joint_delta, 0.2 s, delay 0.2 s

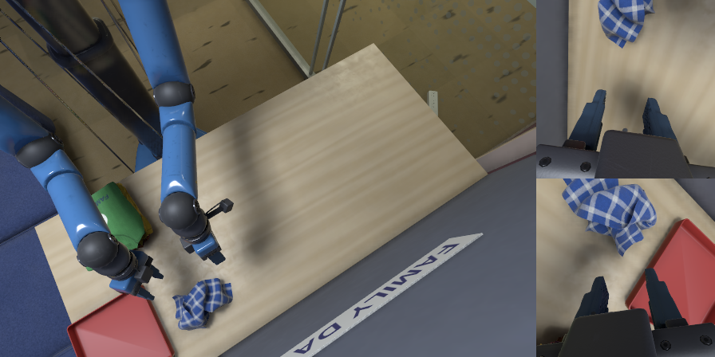R joints -8 10 93 -4 -78 -39, 591 -162 147, 43 -1 -90, 66 -68 33, 46. L joints -22 23 86 -6 -90 -69, 608 31 196, 34 -2 -94, -94 0 -34, 46. Torso joints 796. Base. Camera 721 128 993, -25 15 -96, 54 84 0

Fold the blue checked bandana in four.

R487496465479548663500 B500500500
